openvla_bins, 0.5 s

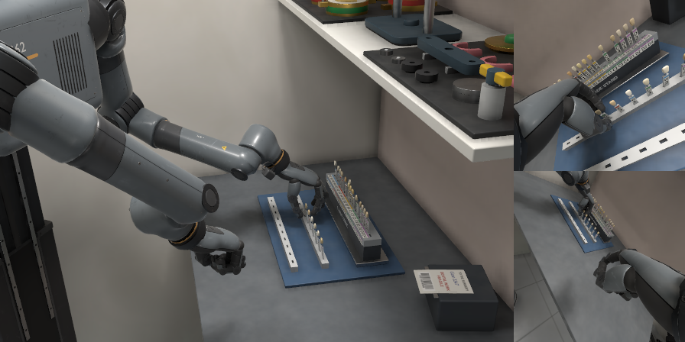R -70 194 1078, 4 90 44, 78 -30 54, 0, tips 36 77 95, 30 110 121, 6 41 65, -13 37 59. L 123 97 1495, 8 89 44, -98 16 -14, 25, tips 24 -29 124, 25 -65 124, 6 -76 125, -15 -76 121. Base. Camera 804, -4 -90 -44

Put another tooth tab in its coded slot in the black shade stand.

128 128 128 128 128 128 0 128 128 128 128 128 128 128 128 128 128 128 128 128 128 128 128 128 128 14 128 117 126 127 138 127 128 128 128 128 128 128 128 128 128
